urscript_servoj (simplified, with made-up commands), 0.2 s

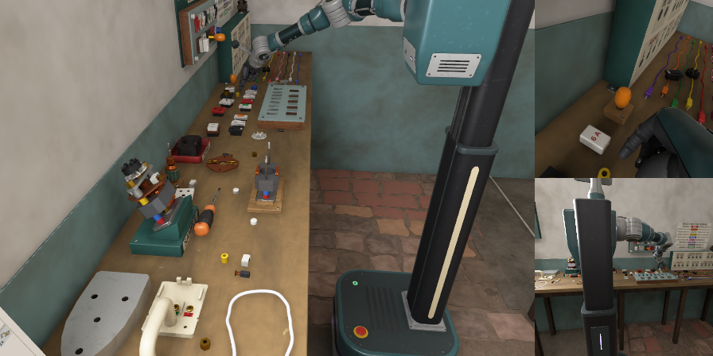R joints 72 57 -107 48 -123 37 -70, 623 -599 846, 37 6 -93, 15 -99 0, 15, tips 15 25 125, 15 68 126, 6 43 74, -10 40 66, -21 39 60. Torso joints 734. Base. Camera 347 1040 1375, 9 -86 -51, -100 -10 0
servoj([1.2615, 1.0029, -1.8607, 0.8352, -2.1465, 0.6445, -1.2189])
rq_move(215)
set_thumb([0.015, 0.025, 0.125])
set_index([0.015, 0.068, 0.126])
set_middle([0.006, 0.043, 0.074])
set_ring([-0.010, 0.040, 0.066])
set_little([-0.021, 0.039, 0.060])
set_torso([0.734])
set_base([0.000, 0.000, 0.0000])

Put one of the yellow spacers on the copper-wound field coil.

servoj([1.2224, 0.9449, -1.8518, 0.7419, -2.1118, 0.6105, -1.2462])
rq_move(218)
set_thumb([0.015, 0.027, 0.125])
set_index([0.015, 0.066, 0.126])
set_middle([0.006, 0.043, 0.075])
set_base([0.000, 0.000, 0.0003])
